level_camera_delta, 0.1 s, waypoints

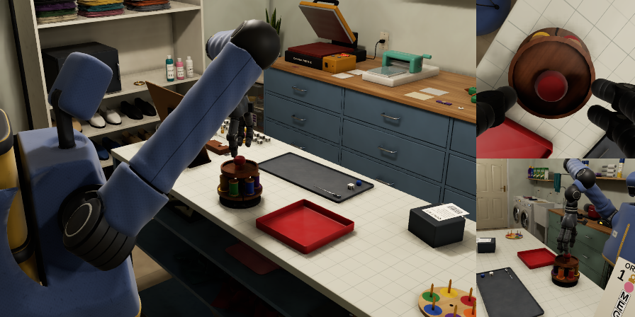R -8 701 1801, 0 100 0, 33 0 94, 75, tips 0 -52 176, 15 46 178, -15 46 178. Camera 899, -1 38 92, 100 2 0

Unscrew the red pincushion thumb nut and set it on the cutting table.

R502500496500511499483t500512500i500495500m500495500
